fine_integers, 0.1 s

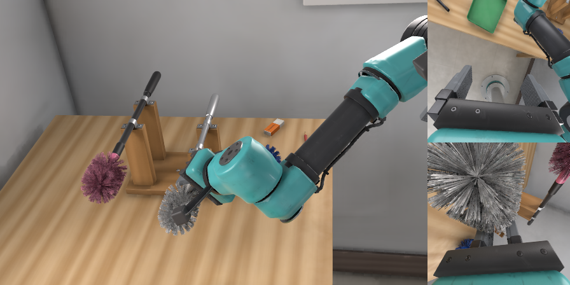R 893 2 926, 60 -54 -59, 66 -8 75, 24. L 513 192 1144, 44 -5 -90, 1 -100 6, 94. Camera 730 769 1575, 12 -80 -59, -99 -7 -10
89272,159,92601,18040,12739,2547,2448,51257,19171,114425,30008,393,6978,9400

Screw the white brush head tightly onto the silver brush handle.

89405,250,92717,18694,13837,1278,48,51261,19184,114417,30007,389,6974,9400
